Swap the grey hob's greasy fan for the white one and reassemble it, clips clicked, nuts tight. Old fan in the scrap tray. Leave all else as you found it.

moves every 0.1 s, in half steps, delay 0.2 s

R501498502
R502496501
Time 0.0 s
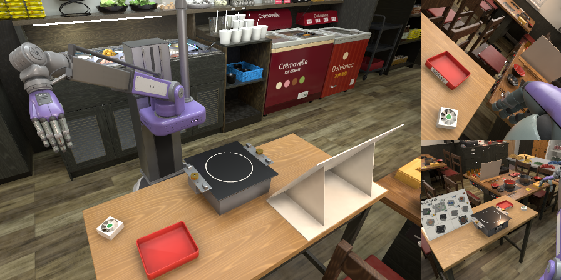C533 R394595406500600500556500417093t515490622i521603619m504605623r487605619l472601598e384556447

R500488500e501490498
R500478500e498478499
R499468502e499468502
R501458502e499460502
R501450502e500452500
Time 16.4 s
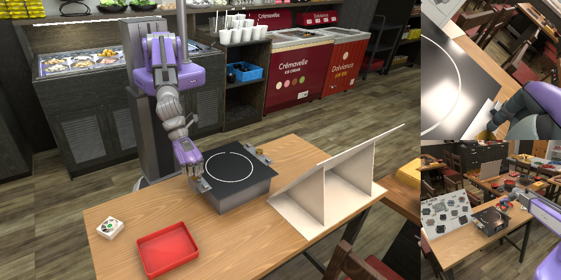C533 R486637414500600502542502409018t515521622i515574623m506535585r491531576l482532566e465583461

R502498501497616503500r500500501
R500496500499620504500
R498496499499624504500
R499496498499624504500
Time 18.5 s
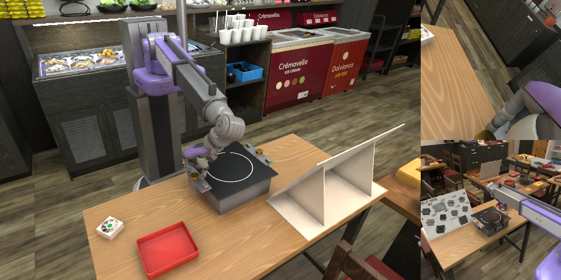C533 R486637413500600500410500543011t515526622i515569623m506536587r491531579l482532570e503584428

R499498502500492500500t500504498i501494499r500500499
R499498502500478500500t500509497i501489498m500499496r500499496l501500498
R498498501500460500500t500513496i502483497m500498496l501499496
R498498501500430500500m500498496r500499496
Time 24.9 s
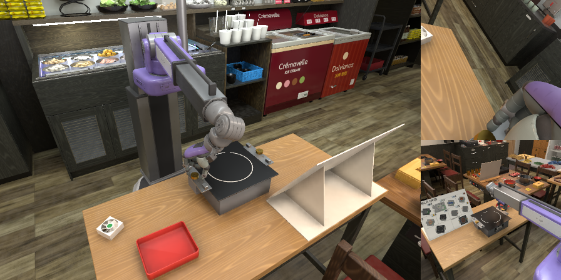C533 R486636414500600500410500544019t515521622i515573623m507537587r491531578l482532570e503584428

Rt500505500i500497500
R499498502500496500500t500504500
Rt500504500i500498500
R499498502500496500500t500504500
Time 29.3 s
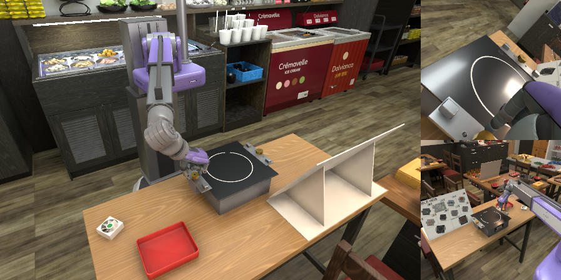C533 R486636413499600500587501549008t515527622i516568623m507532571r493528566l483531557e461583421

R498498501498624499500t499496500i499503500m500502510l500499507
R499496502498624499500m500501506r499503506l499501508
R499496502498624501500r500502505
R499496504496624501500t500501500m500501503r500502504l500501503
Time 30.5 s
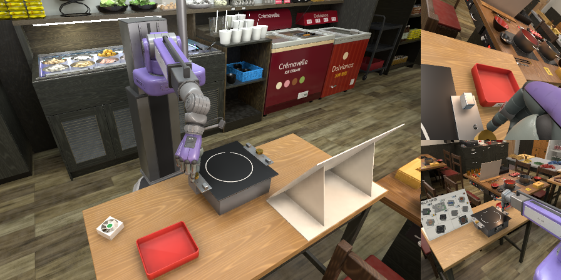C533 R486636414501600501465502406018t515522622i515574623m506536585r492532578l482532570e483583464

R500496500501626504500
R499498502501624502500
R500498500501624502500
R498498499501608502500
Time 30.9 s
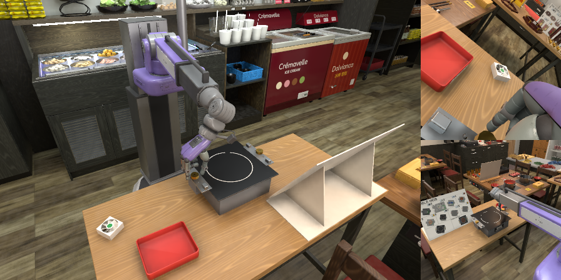C533 R486636414501600499408501462018t515522622i515574623m506536587r492532578l482532570e499583451

R498496499504590501500
R498496501504556501500
R498496501502526501500
R498498501502508501500
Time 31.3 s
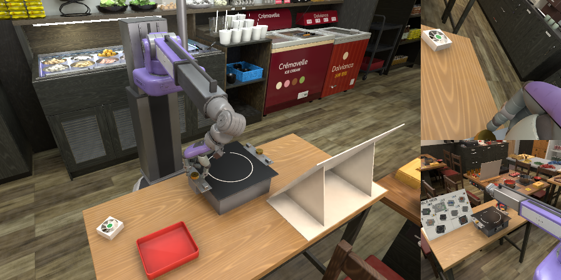C533 R486636414500600499408501538018t515522622i515574623m506536587r492532578l482532570e503583429

hold
hold
R499498502500498500500t500503500i500493499
R499498502500496500500t500505500i501491499
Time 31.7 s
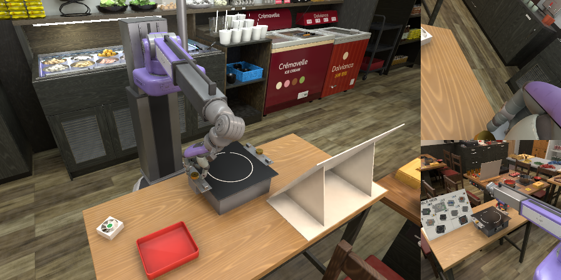C533 R486636413500600500410500545018t515522622i515574623m506536587r492532578l482532570e503584428

Ri500493499
R498498501500496500500t500504500i500503500
Rt500504500
R499498502500496500500t500504500
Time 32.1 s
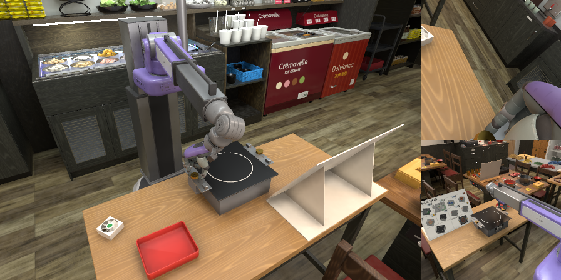C533 R486636414500600500410500543011t515526622i515568623m506536587r492532578l482532570e503584428

R499498502500496500500t500504500i500503500
R498498501500492500500t500502499i500499500m500500499
R498498501500478500500t500506498i500494500m500499497r500499497l501500498
R498498501500460500500t501511496i501489499m500498496r500499496l501499496
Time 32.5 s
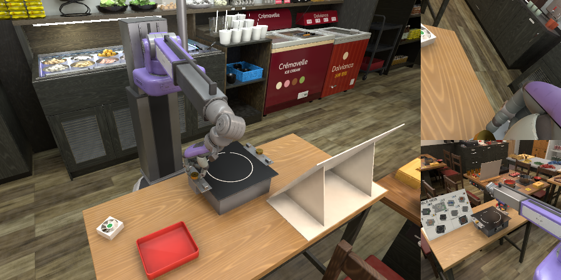C533 R486636414500600500409500541010t516529622i515571623m506536587r492532578l482532570e503584429

R497498503501430498500t501512496i502489498m500498496r500499496l502499496
R497498503499404498500t501515496i502487498m500498496r500499496l502499496
R497498503498388499500t500514496m500498496r500499496l502500496
R498498501498384501500i501489498m500499496r500499496l501499496
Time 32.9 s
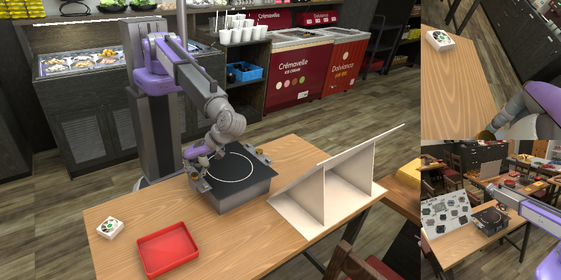C533 R486636413500600501401500517006t516530621i515568623m506535583r492531575l483531567e504584435

R498498501498384501500m500499496r500499496l501499496
R498498501498384499500m501499496r500499496l500499496
R498498501498384499500m501499496r500499496
R498498501499384498500m500499496r500499496
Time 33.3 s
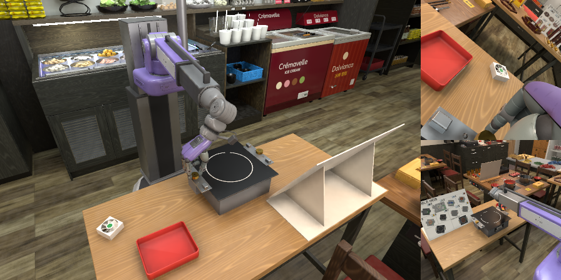C533 R486636414500600501417500445005t515531622i515567623m506533579r492529571l484530561e497583454

R498498501499384498500m500499496r500500496l500501499
R496498499499384498500
R496498499499386498500t502513496i502487498m500500497r500500497l500501499
R496498499499386498500
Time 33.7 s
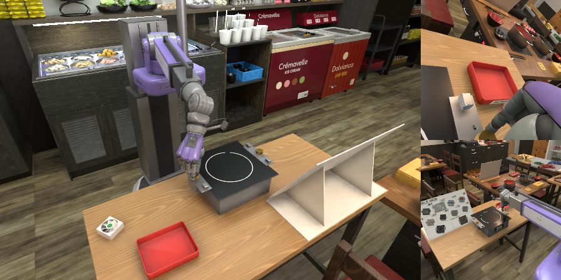C533 R486636414499600501479501402004t515531622i515568623m507532574r492528567l483530558e480583465

R499498498499384498500
R499498498499382496500
R501498498499384496500
R500498500501382496500i501489497m500501499r500501498l501500500
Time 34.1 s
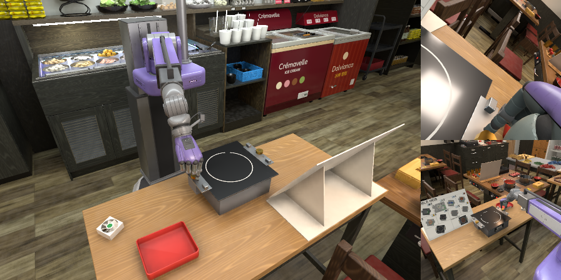C533 R486636414498600501552502415004t515531622i516567623m507532571r492528565l483531557e464583460

R500498500501384498500
R500498500502384499500
R500498500502384499500
R501498498502382499500
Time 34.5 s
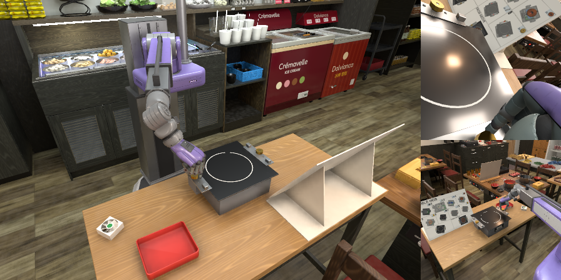C533 R486636414499600499597501475004t515530622i515567623m507533570r492529564l483531556e456583442

R502498501502382499500
R502498501502386499500
R502498501504402499500
R502498501504420501500
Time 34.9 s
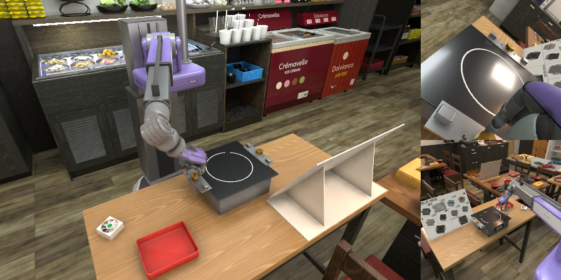C533 R486636414499600498587501550005t516530622i515567622m507533570r493529564l483531556e461583422

R501498502502452501500
hold
hold
hold
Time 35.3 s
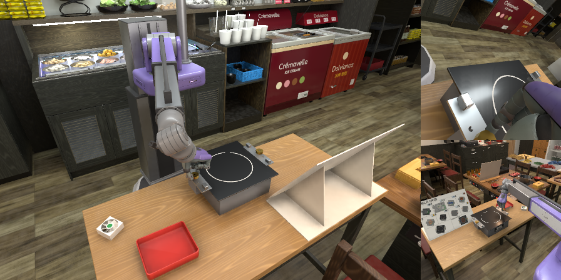C533 R486636413500600499549501587005t516530622i515567622m507533570r493529564l483531556e471584412

R499498502502506501500t500508498i501495500r500500499
R499496502502514501500t499500500i499500500r500501500
R499496502500536500500t500499500i500500499r499500500
R501498502500560500500i500500499r499500500
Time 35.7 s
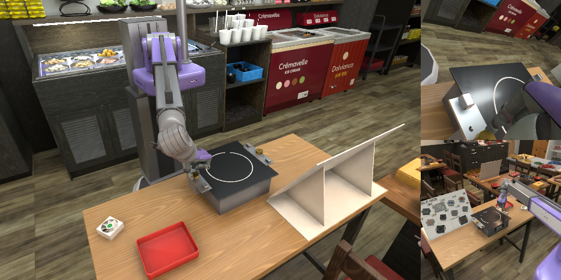C533 R486636413500600500551500586006t516530622i515568623m507533570r493529564l483531556e470584412

R499498504500590500500t500499500i500501500r500500499
R497498503501610498500t501499500i500502500r500500499
R497498503499622498500t501498500i500503500
R498498501498626499500
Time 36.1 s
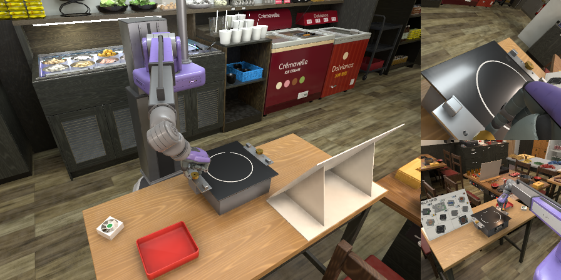C533 R486636413499600500582501558008t515527622i515568623m507533570r492529564l483531556e464583417

R499498502498624499500t501498500m500500502r500500501l500500502
R499498502498624499500t500495499i500502500m500500506r500499505l500500506
R499496504496624499500t499496499i500502500m500500509r500499506l500499507
R499496504496626499500m499502507r499501508l499501507
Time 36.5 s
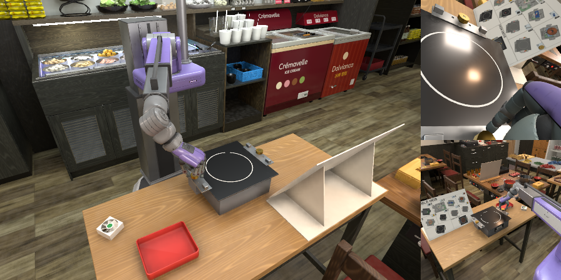C533 R486636413499600501598501479012t516525622i515571623m507533571r492529565l483531557e456583437

R499496502496624501500t499499500m499501504r499502506l500501504
R500496500498620501500m500501503r499502505
R502496501498618501500m500501503r500502504l500501506
R502496501496618501500m500501503r500501503
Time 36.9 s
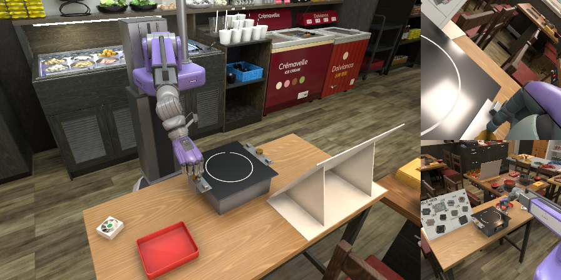C533 R486636414500600502551502414017t515522622i515573623m506534579r492530574l482531565e462583458

R500498500495620503500i500501500m500501503
R498498499497622503500m500501503
R499496498499624504500m500501503
R501496498499626502500m500501503
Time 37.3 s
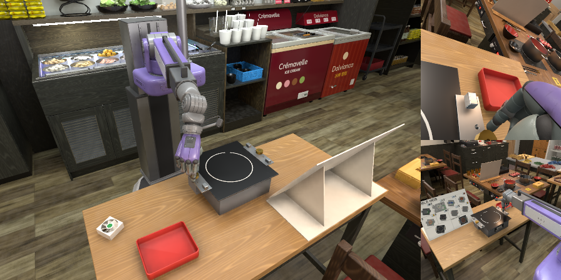C533 R486636414501600501466501406018t515521622i515574623m507535583r492531578l482532570e482583464

R500496500499626504500
R498496499501624502500
R498496499501624502500
R498498499501624502500
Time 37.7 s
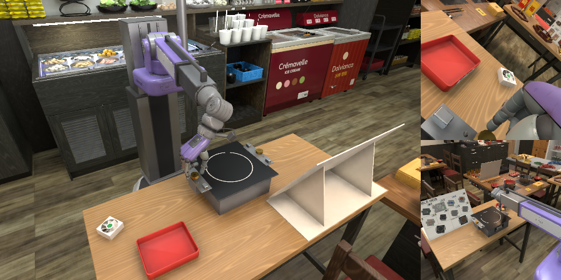C533 R486636414501600499412501453018t515521622i515574623m507536586r492531578l482532570e496583455

R500498500503610503500
R498498499504590501500
R498496499502558501500
hold
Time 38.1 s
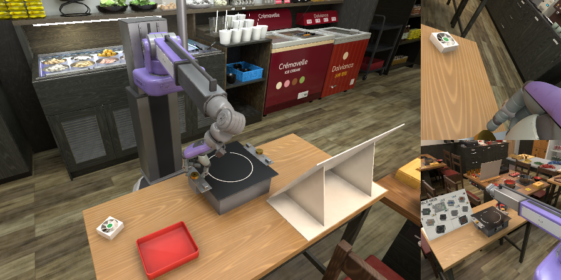C533 R486636414500600499406500533018t515521622i515574623m507536586r492531578l482532570e503583431

R499496502502506501500
hold
hold
R498498501500498500500t500503500i500499500
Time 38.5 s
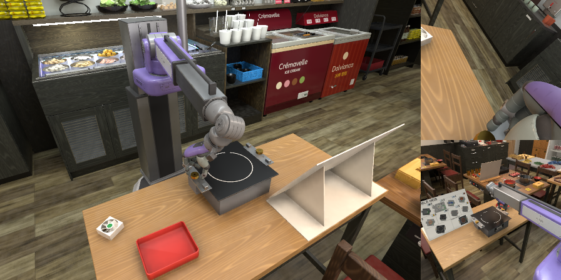C533 R486636414500600500410500544018t515521622i515574623m507536586r492531578l482532570e503583428

Rt500505500i500497500
R498500501500496500500
Rt500504500i500497500
R499498502500496500500t500504500i500497500
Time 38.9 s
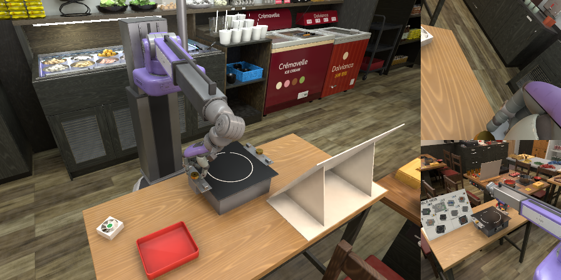C533 R486636414500600500410500543014t515525622i516572623m507536586r492531578l482532570e503583428

hold
R498498501500496500500t500504500i500497500
R498498501500492500500t500499500i500496500
R498498501500478500500t500501500i500499500
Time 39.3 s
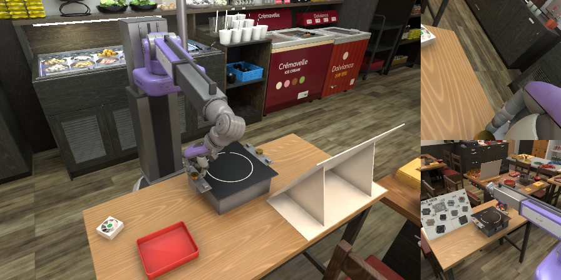C533 R486636414500600500409500541009t516528622i516569623m507536586r492531578l482532570e503584428

R499498502500460500500t500507498i500495499m500500499r500500498l500500499
R499498502499430498500t500513496i501490498m500498496r500499496l501499497
R498498501499404498500t500514495i502487497l502499496
R497498503500390500500m500498496r500499496l502499496
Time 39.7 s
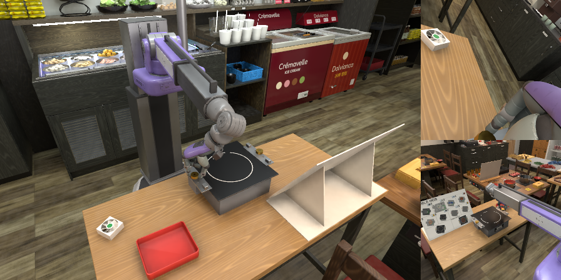C533 R486636413500600500403500523008t516529622i515568623m507536586r492531578l482532569e504584432

R497498503499386502500m500498496r500499496l502500496
R497498503498384499500m500498496r500499496l501499496
R498496501498384499500m500499496r500499496l501499496
R498496501498384499500m500499496r500499496l500499496
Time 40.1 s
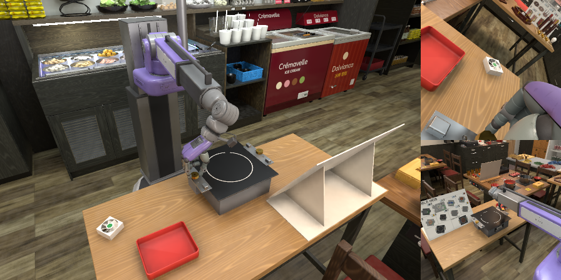C533 R486636414500600501417501445005t516530621i516567622m507533580r492530572l484531563e497583454

R498498501499384498500t499513496m500499496r500499496
R498498501497384497500m500499496r500499496
R498498501497384497500m500499496r500499496l500501499
R496498501499384498500
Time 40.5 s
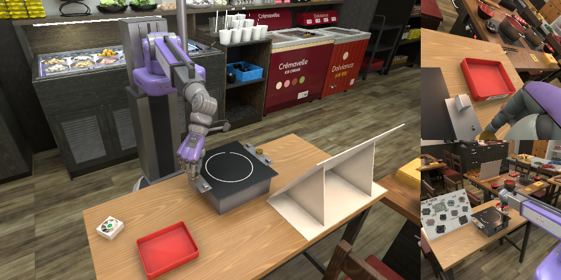C533 R486636414499600501479501402004t516530621i515567622m507532575r492528568l484530559e480583464

R496498499499384498500i502488498m500500497r500500497l500501499
R496496499499384496500
R499496498499386496500
R499498498501384496500m500501498r500501498
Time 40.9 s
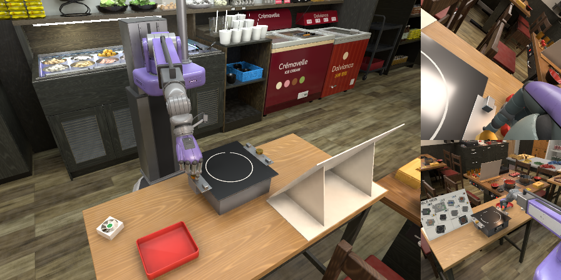C533 R486636414498600500553501415004t516530621i516567623m507531571r492528566l483531557e464583460

R501498498501384498500
R501498498501382498500
R501498498501384496500
R501498498503384497500
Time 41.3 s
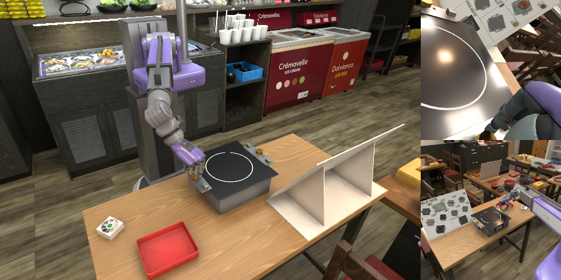C533 R486636414498600499594501466005t516529622i516566623m507532569r492529565l483531557e457583447

R500498500502384499500
R500498500502384501500
R500498500504386501500
R502498501504400501500
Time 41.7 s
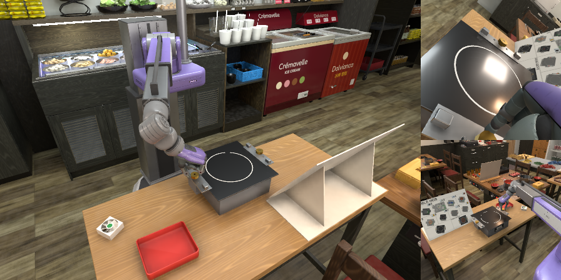C533 R486636414500600498591501541005t516529622i516566623m507532569r492529565l483531557e458583427

R502498501504422501500
R502498501502454501500
hold
hold
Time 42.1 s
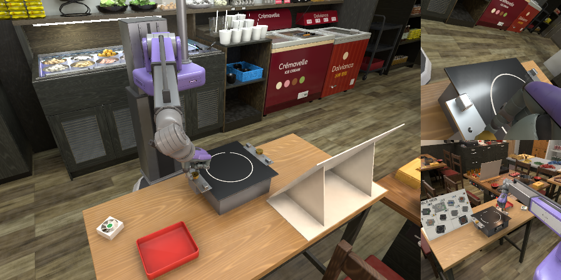C533 R486636413500600500551500586005t516529622i516566623m507532569r492529565l483531557e469583413

R499498502
hold
R499498502500502500500t499507498i500494499
R501496502500508500500t501500500i500501500r500500501
R501496502500524500500t500499500r500500499
R501498502500548500500r500500499
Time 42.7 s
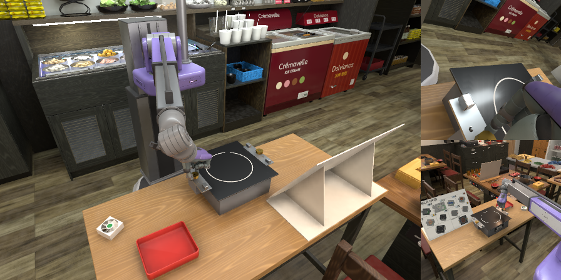C533 R486636413500600500548500588005t516529622i516566623m507532569r492529565l483531557e471584412

R499498502500576500500t499500500i500501500r500500499
R498498501500600500500i500501500
R497498503498616499500t500497499i500504500
R499498504499624498500i500503500
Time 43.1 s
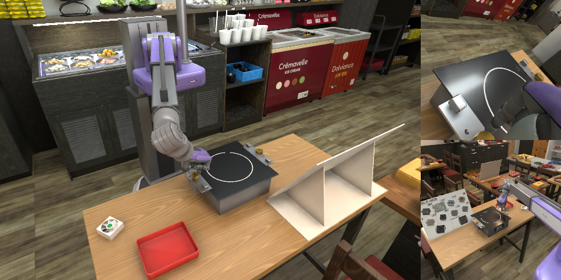C533 R486636413499600500576500565009t516526622i516568623m507532569r493529565l483531557e462583419

R497498503499624498500t500498500i500501500
R498498501499626498500t500498500i500501500m500501507r499500503l500500502
R498498501498624499500i499501500m500502509l500500509
R499496502498624501500t499498500i499502500m500501507r499501509l500500507
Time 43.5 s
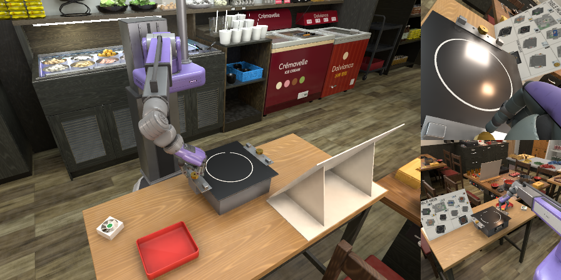C533 R486636414500600501599501489013t516524622i516571623m507532570r493529565l483531557e455583440

R499496504498624501500m500500507l500500506
R499496502496622501500m499501506r500502506l500502507
R499496502496620501500m499501506r500501503
R502496501496618501500r500501503
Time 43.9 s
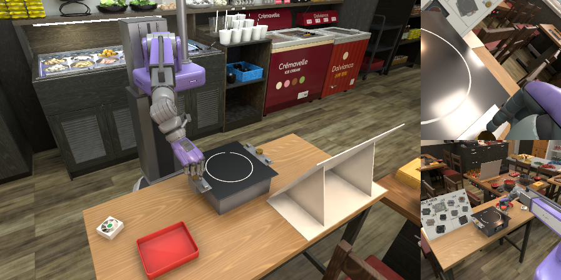C533 R486636414500600502560502420016t515522622i515573623m507533580r492530574l483531565e463583459

R500498500497618503500m500501503l500501502
R500498500497622503500l500500502
R501496498499624504500m500502502
R501496498499624504500l500500501
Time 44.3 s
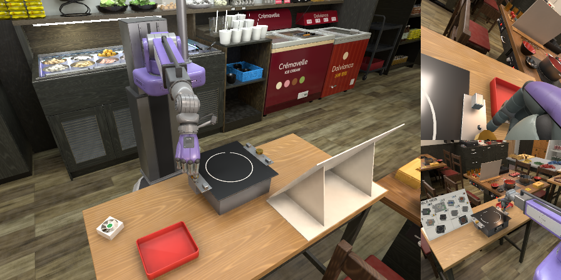C533 R486636414501600501495502400017t515522622i515573623m506534585r492531578l482532569e475583465

R499496498499624504500
R498498499499624504500
R498498499501624502500
R500498500501624502500
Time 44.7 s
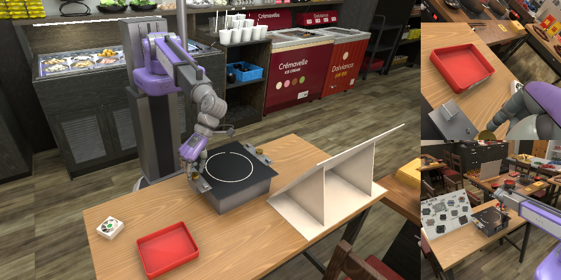C533 R486636414501600499417501444018t515522622i515573623m506536586r492531578l482532570e497583453

R498496499503618503500
R498496501504602501500
R498496501504576501500
R498498501502540501500
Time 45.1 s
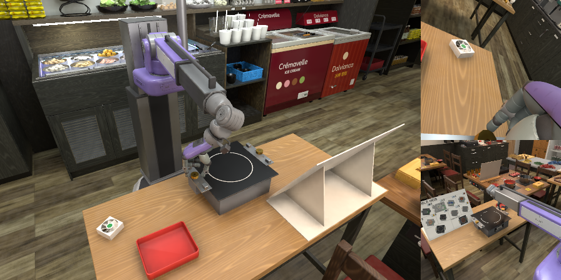C533 R486636414500600499401501511018t515522622i515573623m506536586r492531578l482532570e503583438

R498498499502514501500
hold
hold
R499498502i500501500
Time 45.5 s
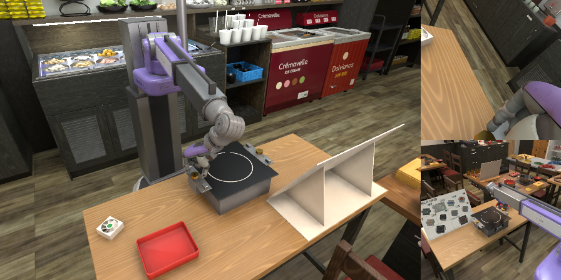C533 R486636414500600499410500544018t515522622i515573623m506536586r492531578l482532570e503583428

R499498502500498500500t500504500i500498500
R499498502500496500500i500497500
R498498501500496500500t500504500
R498498501500496500500t500503500i500497500
R498498501500496500500t500503500i500497500
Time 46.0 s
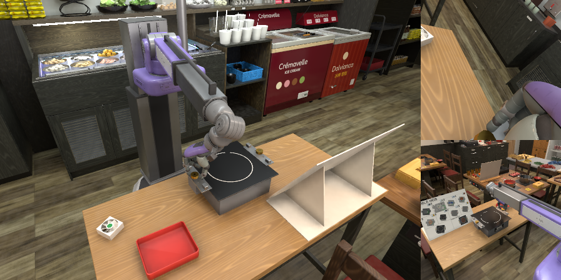C533 R486636414500600500410500543014t515525622i515572623m506536586r492531578l482532570e503583428

R499498502500494500500t500503500i500497500
R499498502500492500500t500503501i500496500
R499498502500480500500t500503500i500496499
R498498501500462500500t500501500i500498500
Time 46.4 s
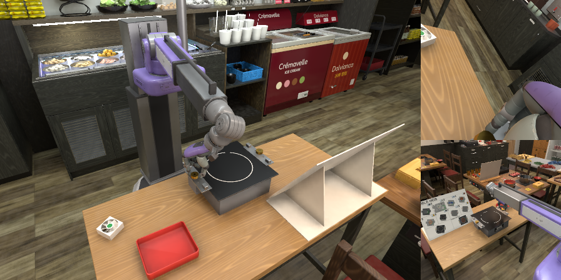C533 R486636414500600500408500540009t515528622i515568623m506536586r492531578l482532570e503583429

R498498501498430499500t500505498i501493499m500499499r500500498l501500499
R498498501498404499500t501510496i502488498m500498496r500499496l501499497
R499498504500390500500t500513495i502485497m500498496l502499496
R499498502500386500500t500512496m500498496r500499496l502499496
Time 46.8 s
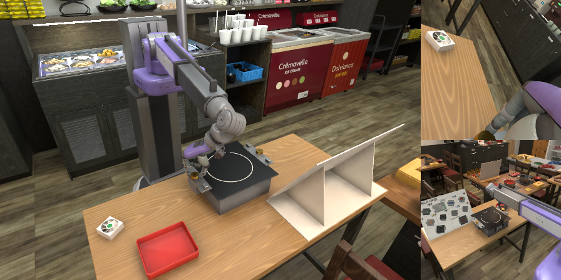C533 R486636413500600500401500516008t516529622i515567623m506536586r492531578l482532570e504583435

R499498502498384499500t500512496m500498496r500499496l502500496
R498496501498384499500m500499496r500499496l501499496
R499498502498384499500m500499496r500499496l501499496
R499498502499384498500m501499496r500499496l500499496
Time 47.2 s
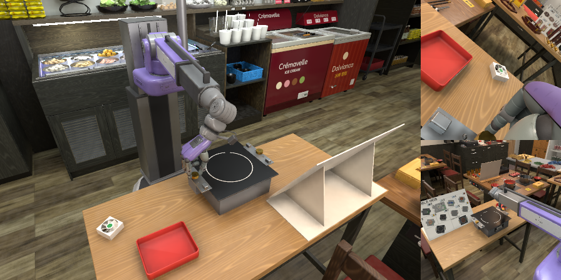C533 R486636413500600501417500445005t516530621i515566623m506534581r492530574l484531565e497583454

R499498504499384498500m501499496r500499496
R498498501499384498500m500499496r500499496
R498498501499386498500m500499496r500499496l500501499
R498498501499386496500
